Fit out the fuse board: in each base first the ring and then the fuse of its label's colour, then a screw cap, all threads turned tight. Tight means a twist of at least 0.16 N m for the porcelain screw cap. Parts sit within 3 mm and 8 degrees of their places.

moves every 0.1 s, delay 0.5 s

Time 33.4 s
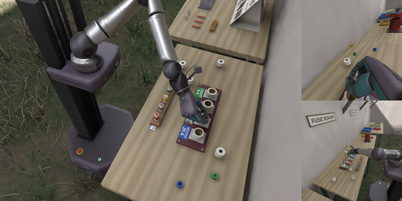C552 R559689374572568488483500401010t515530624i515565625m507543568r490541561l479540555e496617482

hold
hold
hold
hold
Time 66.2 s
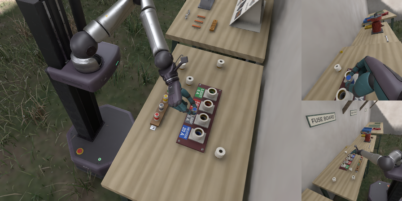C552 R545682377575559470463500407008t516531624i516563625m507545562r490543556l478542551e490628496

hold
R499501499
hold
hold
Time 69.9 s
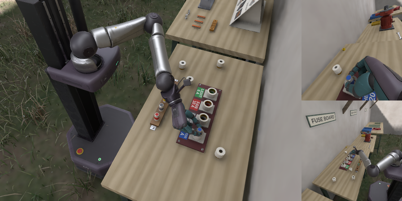C552 R551695361577559477471500404011t516529624i516565625m507545562r490543556l478542551e503655486

R489483503500495500500m500501504r500498504l501499504
R476481507500489500500m500499505
R462484512500483500500r500500502
R452489516500477500500r500500502l500500501
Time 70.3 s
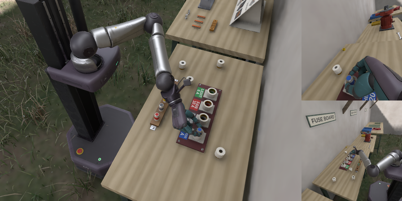C552 R551695361577559477471500404014t515527624i516567625m507544566r490542558l478541553e503655486

R447492518499475500500r500501502e507535477
R446494519499473500500e513529466
R446496519499473500500e517523456
R446499519500473500500e521512443
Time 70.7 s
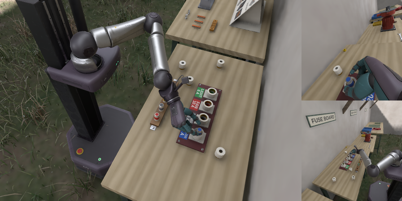C552 R548691362578559480475500403023t515521624i516573625m507544572r490539564l479539558e503656486

R446502519500473500500e524495433
R449504518500474499500e524479426
R453505517500476499500e520470424
R461506514500480499500e514472432
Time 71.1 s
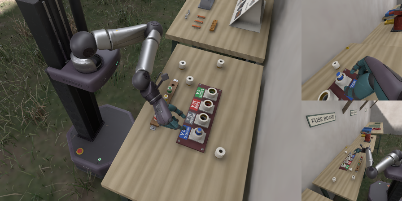C552 R533689367580560500499500400023t515520624i516573625m507543574r490540566l478539559e504666482

R469507511501485499500e509477445
R479507507501490499500e505482461
R487507504501494500500e502486475
Re500491486
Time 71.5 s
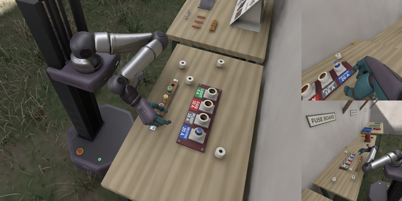C552 R517689373577560521527500404023t515520624i516573625m507543574r490540566l478539559e511667464

R497503501500498500500
hold
hold
hold
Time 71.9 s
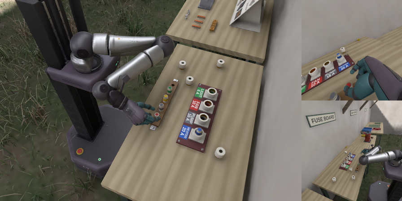C552 R506691378573559535544499410023t515520624i516573625m507543574r490540566l478539559e516659446

hold
hold
hold
R499500500
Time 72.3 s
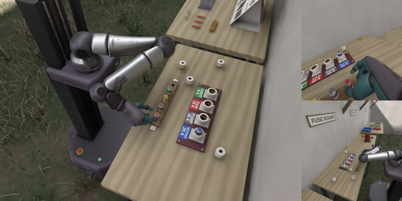C552 R505692378571559537546499411023t515520624i516573625m507543574r490540566l478539559e516657443

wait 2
R503505502t500501500i500498500e501490505
R507511504t500506499i500494499m500500499r500500499l500500499e501483508
R509515505t500501500i500499500m500500501r499500500l501500500e501479509
R508515505500500501500t500505500i500496500m500500499r500500499l501500499e499482507
R505512503t500499500i499500500m500500501r500500501l500500501e499484503
R502508501t500504499i500495499m500500499r500500499l500500499e499486499
Rt500499500i500501500m500500501r500500501l500500501
hold
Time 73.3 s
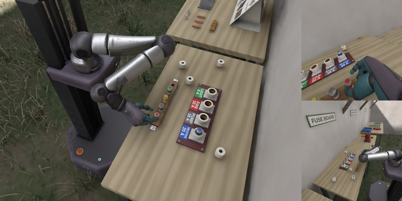C552 R506694379571559537546500411020t515522624i516571625m507543574r490540566l478539559e516655443

Rt499498501
hold
hold
Rt500505500i500491500
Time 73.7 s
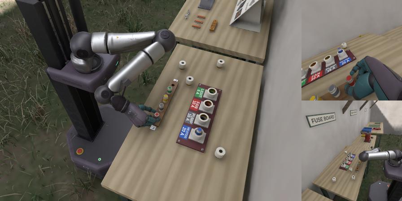C552 R508698380571560537547500412017t516524624i515568625m507543574r490540566l479539559e516649445

hold
Rt500505500i500496500
Rt500504500i500498500
Rt500502499i500497499r500500499
R499500500t500505499i501491498m500500498r500500498l500500498
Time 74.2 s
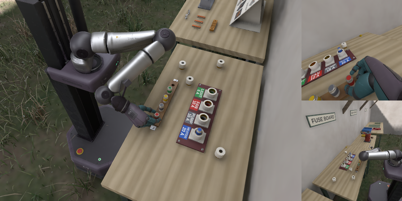C552 R508698380571560537547500411018t515523624i515569625m507543574r490540566l479539560e516648444

Rt501509497i502487496m500500497r500500497l501500497
Ri502489497m500500497r500500497
R499497500t501512497m500500497r500500497l501501497
R499491500m500500497r500500497e499489500
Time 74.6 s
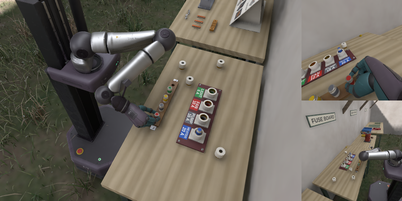C552 R508698380571560537546500411010t515528624i515563626m507543574r490540566l479539560e516648444

R501482500m500500497r500500497l500500498e498480503
R504473501i501489497m500500497r500500497l500500498e497475510
R516468504500502500500e494472531
R533467510500504500500m500500497r500501497l500501498e488470557
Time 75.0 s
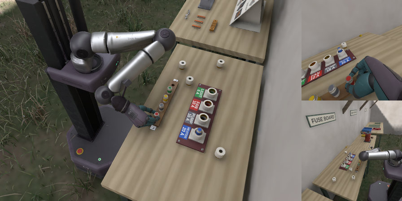C552 R508699380571560537546500411009t515528624i516560625m507544571r490540563l479539557e516648444

R550471515500507499500e481471581
R562477518500508499500i502489496m500500497l500501498e474475591
R567483520500509499500e467481586
R570488520500510500500m500501498r500501499l500501499e464489578
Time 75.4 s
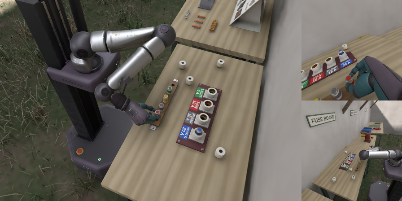C552 R509693380571560537546500411008t515529624i515561626m507544568r490540560l479540554e515643445

R571492520500510500500
R571495520500510500500
R569498520500510499500t502510498r499502499
R565501519500509499500
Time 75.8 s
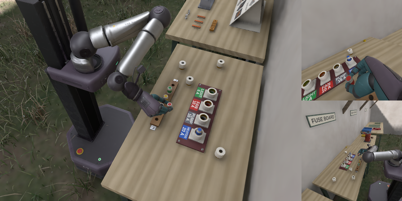C552 R521686384573560533542500409008t515529624i515561626m507544565r490541557l478541552e510635465

R556504516500508499500
R544507513500506500500
R529509509500505500500
R516509505
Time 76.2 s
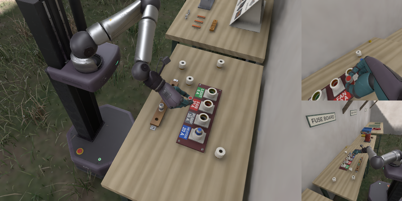C552 R546683391576560526532501405009t515529624i516561625m507545563r490542556l478542551e499631487

R507507502
R501504499
R499502499
hold
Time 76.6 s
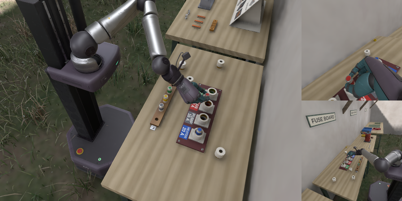C552 R563684396578560519524501403009t515528624i516560625m507545563r490543556l478542551e494631494

hold
hold
hold
R499501499
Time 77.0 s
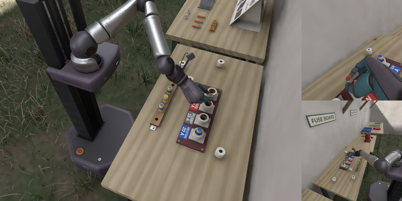C552 R566686397578560518522501402009t515528624i516560625m507545563r490543556l478542551e493632495

R499503498
R498506498
R498506498
R498507499
R499507499
R499507500
